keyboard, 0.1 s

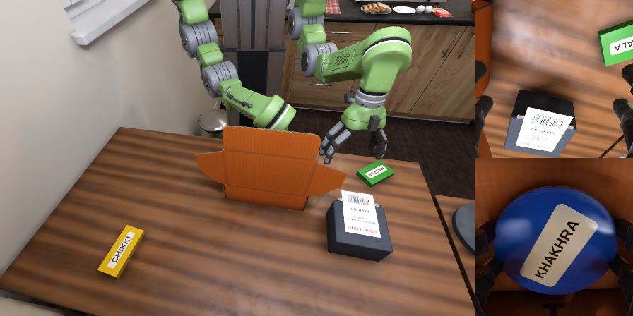R 67 576 390, 0 100 0, 98 0 -20, 99, tips 19 -56 147, 18 59 148, -18 59 147, -18 -57 148. L 284 467 402, 1 99 -15, 100 0 9, 120, tips 19 68 146, 18 -68 147, -18 -68 147, -18 68 147. Base. Camera 597, -3 76 65, 100 4 0

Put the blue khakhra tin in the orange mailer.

R> r1 z2 index 0 2 -1 middle 0 2 -1 ring 0 -2 -1 L> x1
